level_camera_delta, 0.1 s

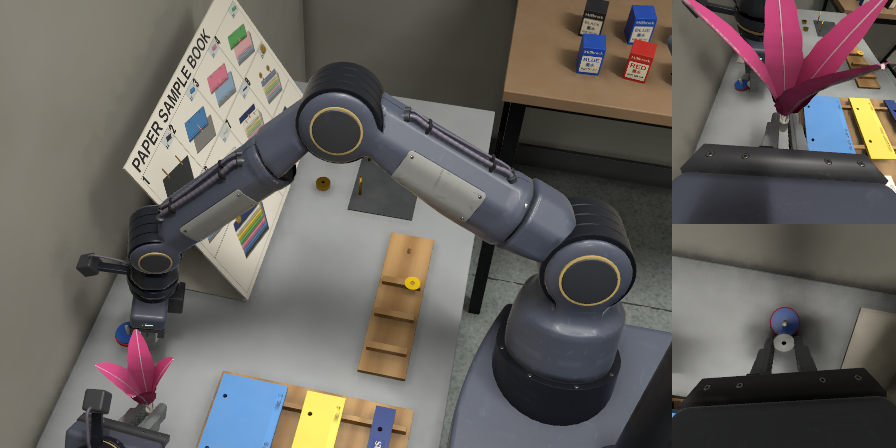R -278 1118 703, -19 98 -1, -2 0 100, 28. L -238 1030 526, 22 57 79, 96 0 -27, 12. Base. Camera 1134, 0 78 63, 100 0 0

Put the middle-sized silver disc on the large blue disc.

R499486500500500500498 L500500500500500500488 B500500500
